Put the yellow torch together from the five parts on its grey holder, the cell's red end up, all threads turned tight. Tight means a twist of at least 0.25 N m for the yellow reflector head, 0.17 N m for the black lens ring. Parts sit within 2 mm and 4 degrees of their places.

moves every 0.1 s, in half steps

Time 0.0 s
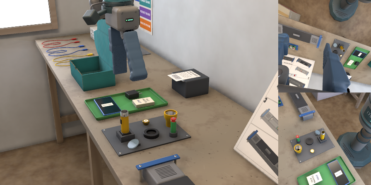C524 R487572437500600500458500591090e402463438

R497498501500500500460
R503508512499498497460
R512522527499498493460
R523542549500496482460
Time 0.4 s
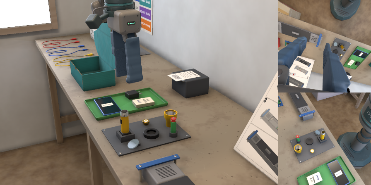C524 R488575439502600500457501590053e403463439

R535560566499496471483
R542570577502496461500
R545570582506498454500
R545570584513500450500
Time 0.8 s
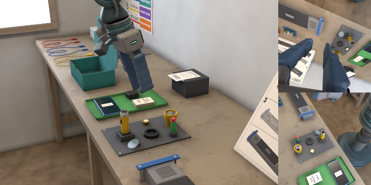C524 R499591457532595502458513590036e407466445

R547568584520500449500
R545568582522500450500
R542564581525500454500
R539562585530498459500
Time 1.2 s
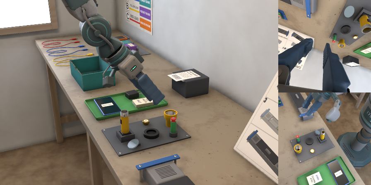C524 R509606474561578515462511592036e418473452

R539562585532496463500
R540564578528496468500
R541564574527496474500
R538558557518496483500
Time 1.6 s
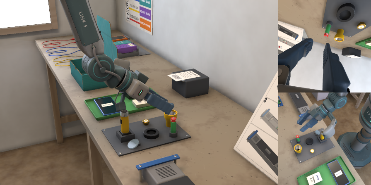C524 R518621490574560530461501592036e435490460

R531548533509496491500
R520528514
hold
hold
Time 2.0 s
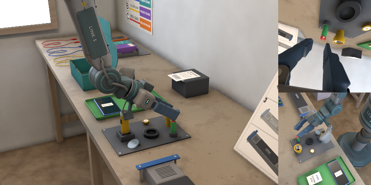C524 R522626493575558533460500592036e441499463

R498496499
R500498500
hold
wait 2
R496496500
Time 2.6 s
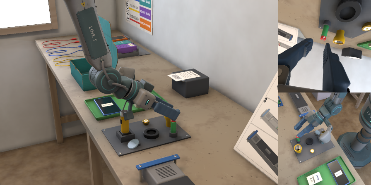C524 R522626493575558533460500592036e441499463

hold
R498496499
hold
R500500500
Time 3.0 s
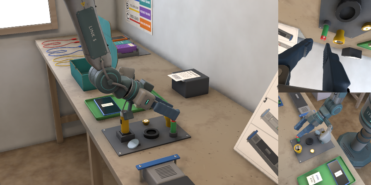C524 R522626493575558533460500592036e441499462

R505508504
R512516508
R515518507
R514516504
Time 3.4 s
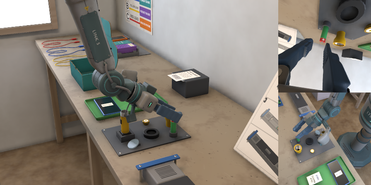C524 R524629494575558533460500592036e443502463

R512514503
R510512502
hold
R500500500
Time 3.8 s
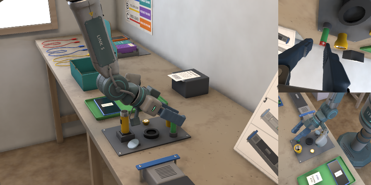C524 R527632495575558533460500592036e445505464

R498498499501500498478
hold
hold
R497496501
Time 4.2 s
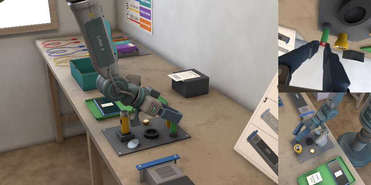C524 R527632494575557533460500592017e445506464

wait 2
R498498499500500500496
hold
R498492499
R497474501
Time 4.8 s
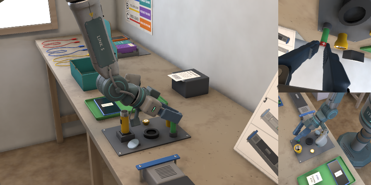C524 R527632494575557533460500592017e445505464

R491454500
R472444499
R451442498
R427440496
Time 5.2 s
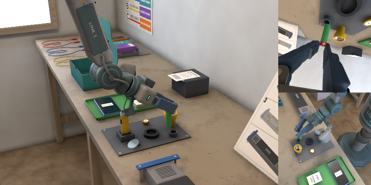C524 R521622494575557533460500592017e439496463

R413438494
R407438494
R404440495
R404444494
